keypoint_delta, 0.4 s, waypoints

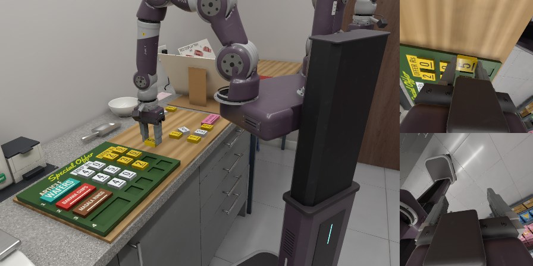R 608 270 1215, 0 100 0, 85 0 53, 94. L -179 497 965, 1 100 1, 89 0 -45, 45. Base. Camera 1493, -1 44 90, 100 2 0

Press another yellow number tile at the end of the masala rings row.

R500500500500500500500500500 L489518453491499502509500493
